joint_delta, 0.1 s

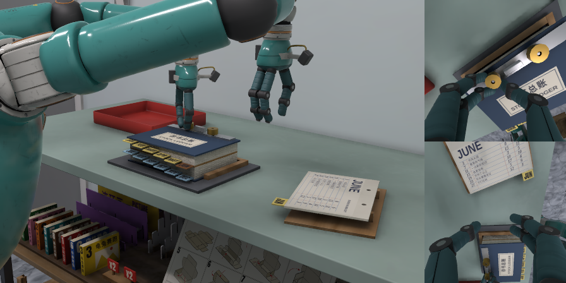R joints 120 87 -88 93 -73 92 29, 511 -366 169, 0 0 -100, -100 -2 0, 50, tips 0 -34 146, 12 33 147, -12 33 147. L joints 123 20 -86 59 -75 86 -62, 542 -87 90, 0 1 -100, -60 -80 0, 11, tips 0 14 144, 12 -21 147, -12 -6 143. Torso joints 415. Base. Camera -365 -964 406, 72 63 -28, 66 -75 1

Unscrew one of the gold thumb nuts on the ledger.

R499499500498500500499499t500500500i500500500m500500500 L501496500485500502504489t500472484i500526488m500512493 B500500500
